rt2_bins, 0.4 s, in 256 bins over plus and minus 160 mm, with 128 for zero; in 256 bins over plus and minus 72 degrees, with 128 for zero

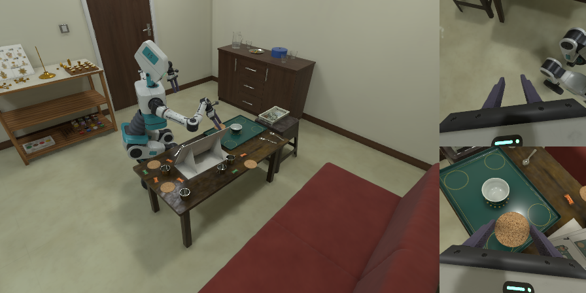R 551 -283 118, 47 -20 -86, -39 -92 0, 98. L 335 329 219, 18 -19 -97, -71 -71 0, 45. Base. Camera -177 -1978 1245, 32 74 -59, 92 -38 2

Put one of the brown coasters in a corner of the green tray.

0 106 164 78 128 128 127 81 128 128 128 128 128 128 166 128 128 128
